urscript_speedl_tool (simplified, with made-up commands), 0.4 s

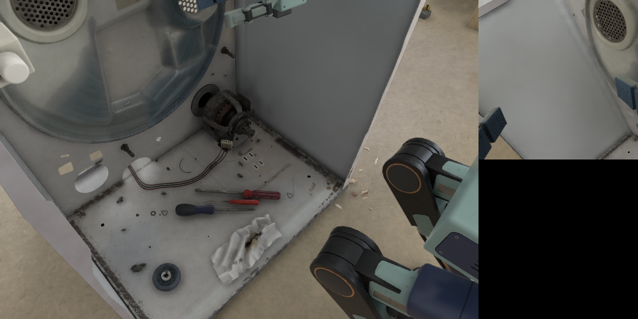R -56 372 638, -89 7 -45, -42 27 87, 138. Camera 1020, 0 79 61, 100 0 0

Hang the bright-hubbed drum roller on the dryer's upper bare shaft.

speedl(in_tool([-0.026, -0.003, 0.016, -0.01, -0.05, 0.00]), a=5)
rq_move(77)
